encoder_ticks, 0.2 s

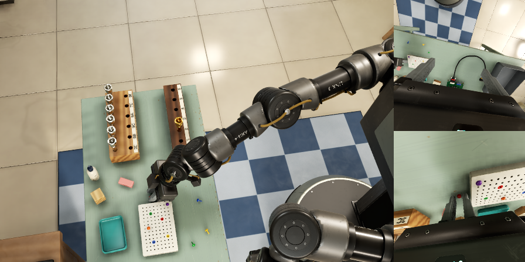R joints 95 -13 -135 25 -50 24 141, 792 -72 17, 44 2 -90, -6 100 0, 17. L joints 139 10 -146 61 -84 61 119, 591 285 318, 0 0 -100, 0 100 0, 110. Torso joints 610. Camera 741 378 1216, -9 -47 -88, -99 16 1
3124,1905,517,2327,1476,2321,3655,17,3629,2159,391,2740,1096,2746,3406,110,610

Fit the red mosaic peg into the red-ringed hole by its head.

3117,1900,508,2315,1482,2330,3656,17,3628,2158,389,2738,1097,2748,3405,110,610
